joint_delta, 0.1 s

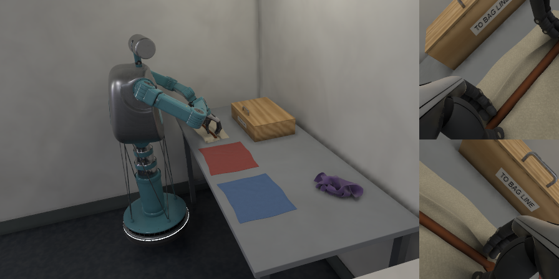R joints 65 31 -84 109 35 -82 78, 447 -88 30, -20 0 -98, 98 2 -20, 33, tips 15 23 124, 21 71 125, 4 72 125. L joints 59 34 -80 115 32 -87 79, 418 102 30, -21 0 -98, -98 -1 21, 22, tips 16 -30 123, 21 -66 124, 4 -69 124. Torso joints 311. Base. Camera -16 -2028 963, 20 87 -44, 96 -26 -8

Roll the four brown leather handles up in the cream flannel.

R502497502493508500494501t500499500i500501500m500500500 L501500503494505503495512t500508501i500495501m500498501 B500500500
